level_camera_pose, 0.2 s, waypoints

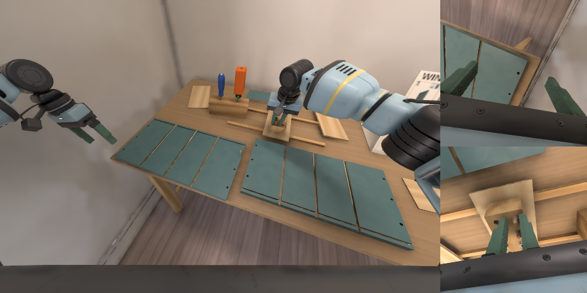R 239 403 478, 6 99 16, -94 0 34, 20. L -401 361 332, 25 97 -6, -93 26 26, 110. Base. Head 0 50. Camera 476, 0 77 64, 100 0 0
R560601369506599516406500534020 L400590333525597494407526526110 B500500500 E500500

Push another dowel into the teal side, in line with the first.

R560601369506599516406500534000
